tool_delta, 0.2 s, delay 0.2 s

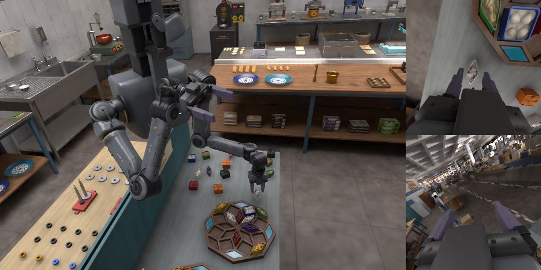R 23 367 707, 79 8 -60, -60 26 -76, 94. L 210 1075 1051, -1 100 0, -100 -1 -3, 45. Base. Camera 1143, -5 55 83, 100 8 0

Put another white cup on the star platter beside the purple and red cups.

R500500500 L498499504500500500500 B500500500
